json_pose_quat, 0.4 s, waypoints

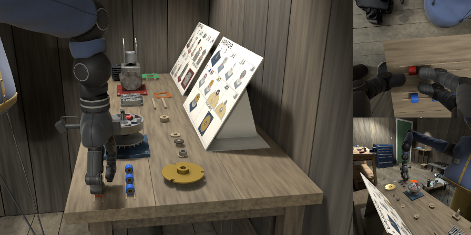R 592 -322 28, 0 0 -100, -10 100 0, 22, tips 0 -23 158, 15 22 160, -15 21 160. Base. Camera 827 -1050 456, -9 94 -34, 100 9 0
{"arm": {"position": [0.592, -0.322, 0.028], "rotation": [0.002, -0.048, 0.999, -0.001], "gripper": 0.022, "thumb": [0.000, -0.023, 0.158], "index": [0.015, 0.022, 0.160], "middle": [-0.015, 0.021, 0.160]}, "base": [0.000, 0.000, 0.000]}

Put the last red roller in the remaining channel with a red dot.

{"arm": {"position": [0.592, -0.320, 0.017], "rotation": [0.003, -0.044, 0.999, -0.001], "middle": [-0.015, 0.022, 0.160]}}
